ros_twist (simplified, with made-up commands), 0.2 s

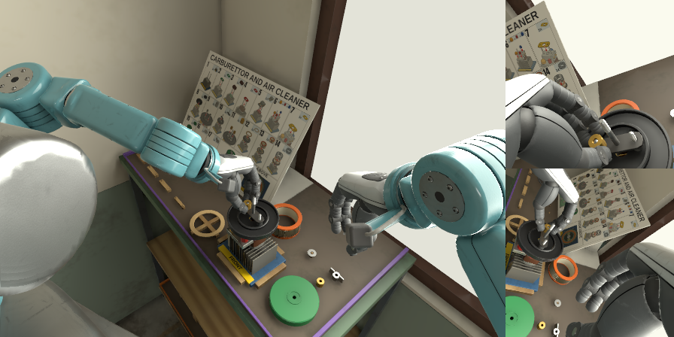R 400 -303 265, 0 0 -100, 84 54 0, 23, tips 15 28 124, 23 65 125, 7 65 126. L 484 -111 165, 2 -25 -97, -99 11 -4, 11, tips 17 -35 123, 24 -62 125, 5 -60 124. Base. Camera 82 -282 620, 71 28 -64, 40 -92 4

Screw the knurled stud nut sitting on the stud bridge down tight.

right_twist: {linear: {x: 0.000, y: 0.000, z: 0.000}, angular: {x: 0.00, y: 0.00, z: 0.00}}
right_gripper: {position: 0.023}
right_thumb: {thumb_x: 0.000, thumb_y: 0.000, thumb_z: 0.000}
right_index: {index_x: 0.000, index_y: 0.000, index_z: 0.000}
right_middle: {middle_x: 0.000, middle_y: 0.000, middle_z: 0.000}
left_twist: {linear: {x: 0.005, y: 0.000, z: -0.002}, angular: {x: -0.01, y: -0.01, z: 2.15}}
left_gripper: {position: 0.012}
left_thumb: {thumb_x: -0.011, thumb_y: 0.011, thumb_z: 0.006}
left_index: {index_x: 0.000, index_y: 0.000, index_z: 0.000}
left_middle: {middle_x: 0.010, middle_y: -0.012, middle_z: 0.005}
cmd_vel: {linear: {x: 0.000, y: 0.000}, angular: {z: 0.00}}
